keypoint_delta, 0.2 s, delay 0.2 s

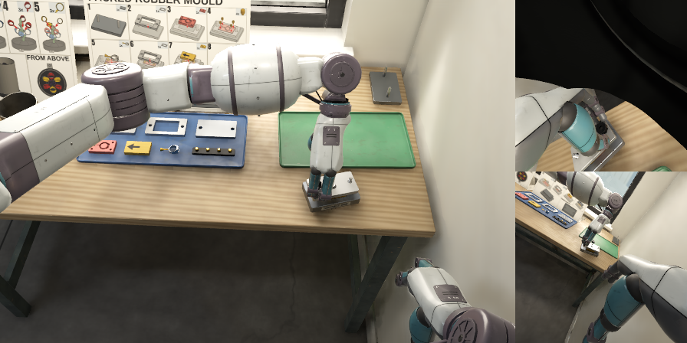R 253 741 264, 0 100 0, 10 0 100, 119, tips 21 -14 152, 30 130 154, 6 130 155. L 140 850 620, -2 100 1, 1 -1 100, 28, tips 21 -34 153, 34 -82 154, 9 -82 154. Base. Camera 916, 1 79 61, 100 -1 0

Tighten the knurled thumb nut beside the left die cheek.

R499499500501500500501500500t500500500i500500500m500500500 L497498503465501486538500505t500500500i500500500m500499501 B500500500
